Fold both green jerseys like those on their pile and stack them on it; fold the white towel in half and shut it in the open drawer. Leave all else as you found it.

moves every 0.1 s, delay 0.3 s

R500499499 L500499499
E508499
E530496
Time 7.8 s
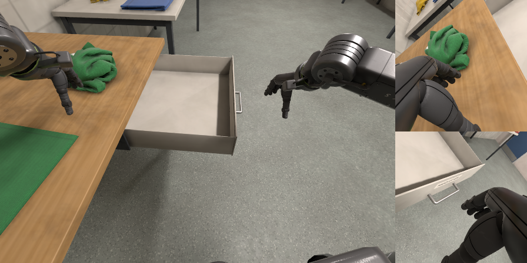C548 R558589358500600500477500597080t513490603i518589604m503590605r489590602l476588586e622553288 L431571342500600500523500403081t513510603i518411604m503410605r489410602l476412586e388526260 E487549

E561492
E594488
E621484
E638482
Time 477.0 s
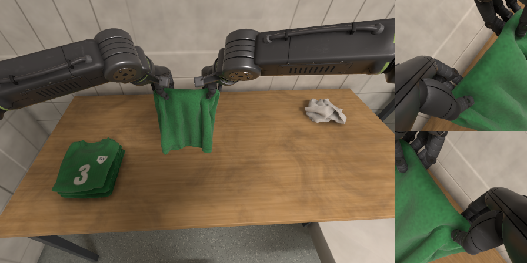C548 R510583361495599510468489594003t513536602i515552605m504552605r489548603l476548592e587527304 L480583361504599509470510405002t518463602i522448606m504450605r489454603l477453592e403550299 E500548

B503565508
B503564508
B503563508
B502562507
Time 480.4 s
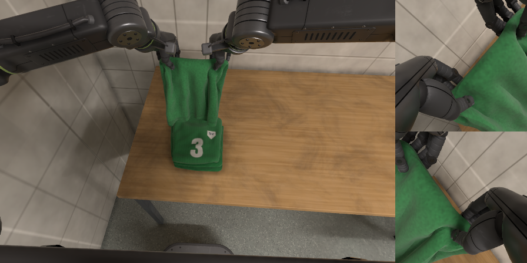C555 R515581362496599510472489595003t513537602i515552605m504552605r489548603l476548592e591526302 L485581363505599509467510406002t518463602i522448606m504450605r489454603l477453592e407548304 E502555

R504502518501501498500 L504502519
R504503520501501498500 L504503521501501502500
R505504522501501498500 L504503522
R504504522 L504504523501500502500
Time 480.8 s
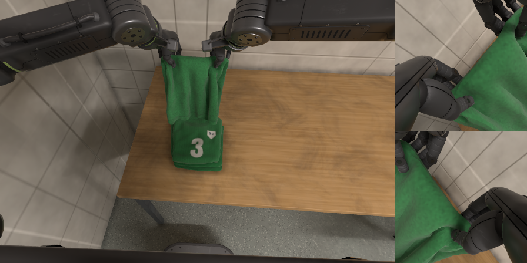C555 R515582367497599510472490596003t513537602i515552605m504552605r489548603l476548592e589527304 L486582368504599509466510407002t518463602i522447606m504450605r489454603l477453592e410548306 E502555

R504505522501501498500 L504505523
R503505522e487505507 L503505522501500501500
R503506522 L502505522501501501500
R502506521 L502506522
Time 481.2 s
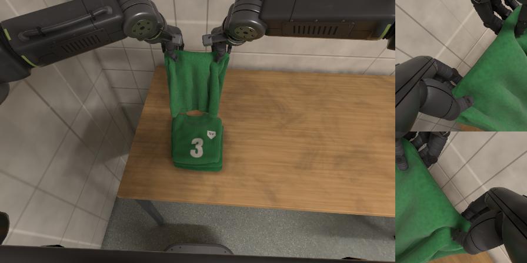C555 R517583375499599510473490596003t513537602i515552605m504552605r489548603l476548592e586529306 L487583376502600510465510407002t518463602i522447606m504450605r489454603l477453592e415549309 E502555

R502506522 L502506522
R502506523 L502506523
R503507525 L502507525
R502508526 L501508526e521503509
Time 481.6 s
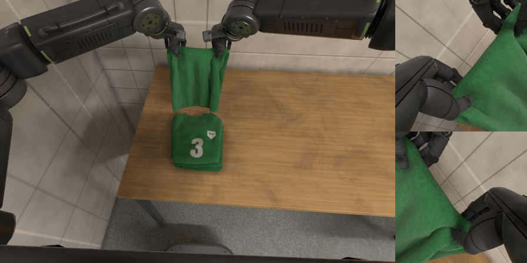C555 R517586383500599510474490596003t513537602i515552605m504552605r489548603l476548592e581532308 L488586384501600510464509407002t518463602i522447606m504450605r489454603l477453592e420550312 E502555

R502509526 L502509526e523503509
R502509525 L501509525
R502510523 L501511523
R502511519 L501511519
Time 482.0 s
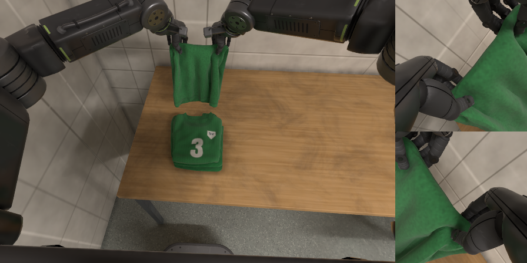C555 R518589392500599510474490596003t513537602i515552605m504552605r489548603l476548592e576537311 L488589394501600510464509407002t518463602i522447606m504450605r489454603l477453592e427552314 E502555

R501512513 L501512513
R500514507 L501514507
R501517500 L500517500
R500520494 L500519494
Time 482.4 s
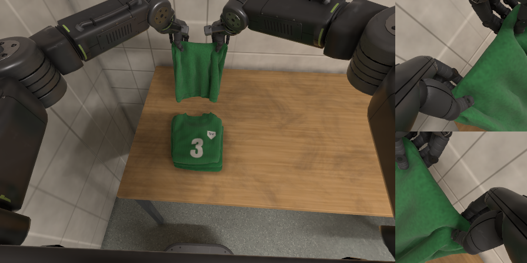C555 R519593400500600510474490596003t513537602i515552605m504552605r489548603l476548592e570542313 L489593402501600510464509407002t518463602i522447606m504450605r489454603l477453592e434554316 E502555

R500522489501500500500e503506500 L499522489502500500500
R499523486502500500500 L499523486
R500521484 L499521485502500500500
R499518483 L499518483
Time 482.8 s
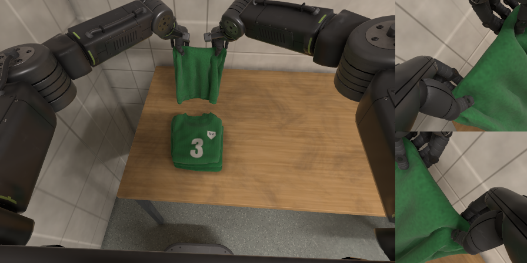C555 R519598401500599511474490596003t513537602i515552605m504552605r489548603l476548592e569545314 L489598403501599510464510407002t518463602i522447606m504450605r489454603l477453592e434556316 E502555

R499515481502500500500 L499515481502500500500e487504496
R500513479 L499513479502500500500e486504495
R499511476502500500500 L499512477502500500500
R499510476502500500500 L499510476502500500500
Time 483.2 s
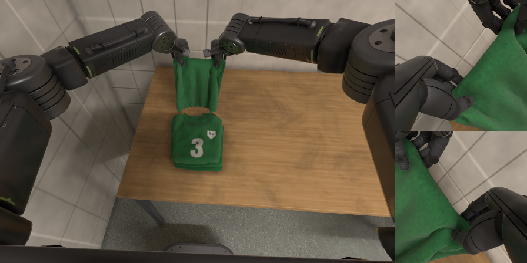C555 R518606396500599513474488596003t513537602i515552605m504552605r489548603l476548592e573545313 L488606398501599513464512407002t518463602i522447606m504450605r489454603l477453592e428560314 E502555

R499507482 L499507482
hold
hold
hold
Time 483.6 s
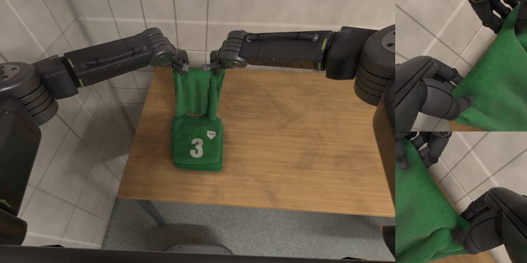C555 R518610390500599515474486595003t513537602i515552605m504552605r489548603l476548592e577545312 L488610391500599515465514408002t518463602i522447606m504450605r489454603l477453592e424562312 E502555

hold
hold
hold
R500502490501500499500 L500502490501500499500
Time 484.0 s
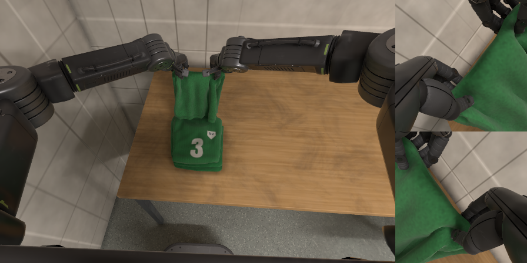C555 R518611388500599515474485595003t513537602i515552605m504552605r489548603l476548592e578546312 L488611389500599516465515408002t518463602i522447606m504450605r489454603l477453592e422563312 E502555

R500506482502500499500 L499506482502500499500
R500510476503500499500 L499510476503500499500
R500511475503500500500e510505497 L499510475503500500500
R499511475503500500500e507505498 L499511475503500500500
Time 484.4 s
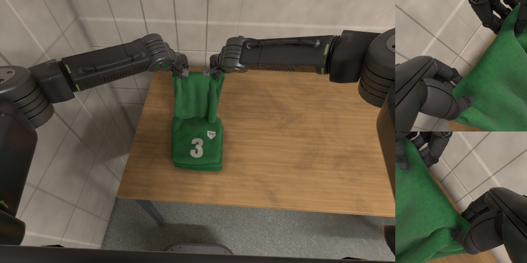C555 R518611387501599516474485595003t513537602i515552605m504552605r489548603l476548592e579546312 L488611389501599516465515408002t518463602i522447606m504450605r489454603l477453592e422563311 E502555

R499510476503500500500 L499511476503500500500
R499511477504500500500 L498511476503500500500
R499511477504500500500 L499511476503500500500
R499512476504500500500 L499511477503500500500e490508492
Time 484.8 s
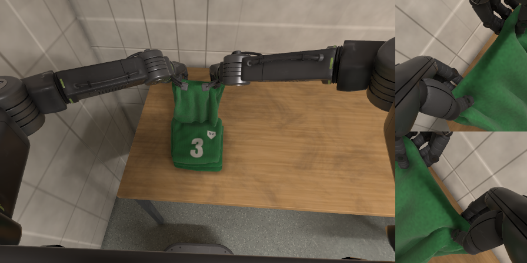C555 R518616379501598520474481595003t513537602i515552605m504552605r489548603l476548592e583547311 L488615380501598520465519408002t518463602i522447606m504450605r489454603l477453592e415567308 E502555

R499511476503500499500 L499512477504500500500e491509492
R499512477503500499500 L499512477504500500500e492510492
R499513478503500500500 L499513477504500500500e491511491
R499513478504500500500 L499513478503500499500
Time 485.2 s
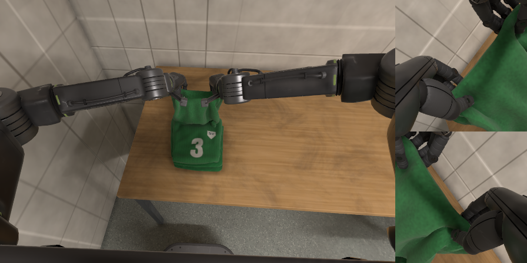C555 R517620371501597525474477594003t513537602i515552605m504552605r489548603l476548592e586551309 L487620373501597524465523409002t518463602i522447606m504450605r489454603l477453592e412570305 E502555

R499514477504500500500 L499514478503501499500
R499514478504500500500 L499514478504501500500
R500515478504500500500 L499514478504500500500
R500515479504500500500e499513499 L499515478504500500500
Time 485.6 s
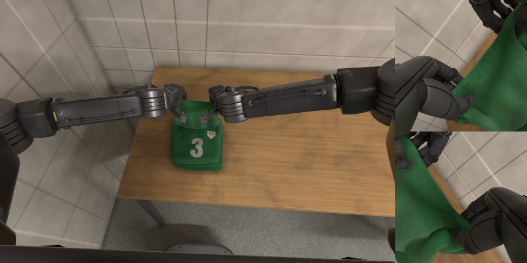C555 R517624364502596529474473593003t513537602i515552605m504552605r489548603l476548592e588556309 L487624365502596528465527410002t518463602i522447606m504450605r489454603l477453592e409574301 E502555

R500515479504500500500 L499515479504500500500
R499515479504500500500 L499515480504500500500
R499516480503500499500 L499516480504500500500r500501499
R499517480503500499500 L499517480503500500500
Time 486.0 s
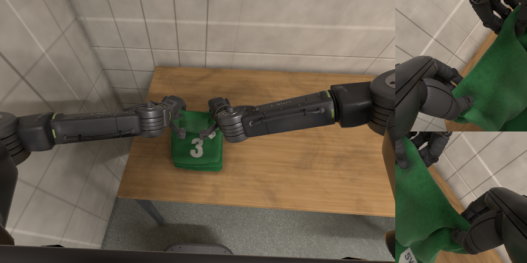C555 R517629358502595533474469591003t513537602i515552605m504552605r489548603l476548592e589560308 L487629359502595532465531412002t518463602i522447606m504450605r489454603l477453592e407578299 E502555

R499517481503500500500 L499517480503500500500
R499517481503500500500 L499517481503500500500e499511492
R500518481503500500500 L499517481503500499500e499511492
R500518481504500500500 L499518482503500499500e500512492
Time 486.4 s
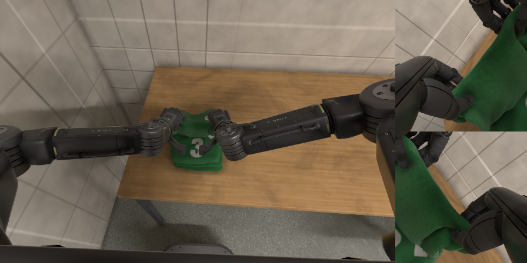C555 R516635351502593536473465590003t513537602i515552605m504552605r489548603l476548592e588565308 L486635353502593537465535413002t518463602i522447606m504450605r489455602l477453592e406583295 E502555

R499518482504500500500 L500519482503500500500e500513491
R499518482503500500500e501526491 L500518482504500500500e501513491
R499518483503500500500e504531486 L500518482
R500518483503500500500e506532484 L499518483503500500500
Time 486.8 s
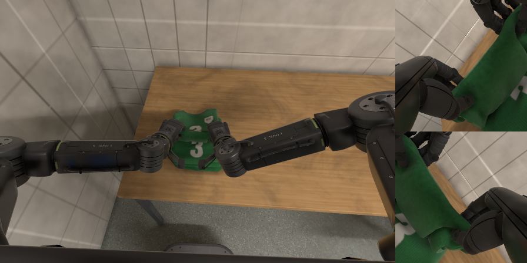C555 R516642344502591541473461588003t513537602i515552605m504552605r489548603l476548592e587573306 L486642346503591540465539415002t518462602i522447606m504450605r489455602l477453592e405589291 E502555

R500516485e505529484 L499516485
R500513488502500500500e504524486 L499513488502500500500
R500510491e503518488 L500509491
L500505494
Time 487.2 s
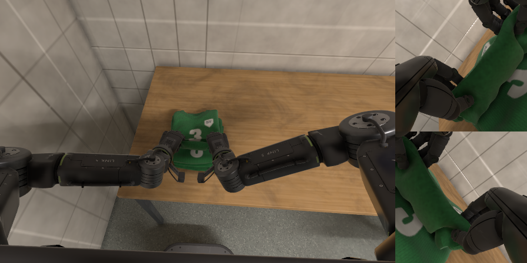C555 R516648339502590544473458587003t513537602i515552605m504552605r489548603l476548592e588584301 L486648340502590544465542416002t518462602i522447606m504450605r489455602l477453592e406593288 E502555

R501503497501500500500 L500502497501500500500
hold
hold
hold
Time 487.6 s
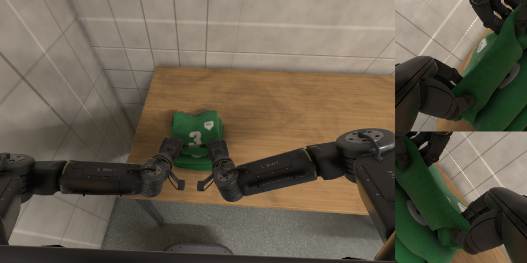C555 R516651336503589545473457586003t514537602i515552605m504552605r489548603l476548592e589588298 L486651338502589545465543417002t518462602i522447606m504450605r489455602l477453592e406595287 E502555

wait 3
R500499499
Lt499477487i494520492
L501500499t498480489i494518493m500507497
Rt503521489i502484494m500492497e502505496 Lt498481490
R499500499t502518491i502485495m500493497 L501500499t499488495i499515495m500505498r500499500l499499500
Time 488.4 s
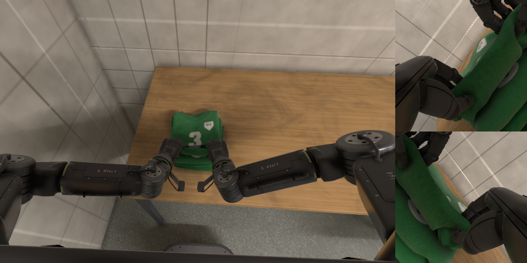C555 R516652336503589545473457586003t514537602i515552605m504552605r489548603l476548592e589589298 L486651338502589545465543417002t518462602i521447606m504450605r489455602l477453592e406595287 E502555

Rt502516492i501486495e503509493 L501500499t498502501i501507498m500501500r500495500l499495500
R499500499t500510496i500489497m500495498r501500500l500502500 L502500500t497510502i501502499m500498500r500493500l499493500
R499500499t499497501i500497499m500499499r500504500l500506500e503509492 Lt497511502
Rt498488503i500502500m500503500r500507500l500506500e503508493 L502500499t497513501i500497499m501495500r500494500l500494500
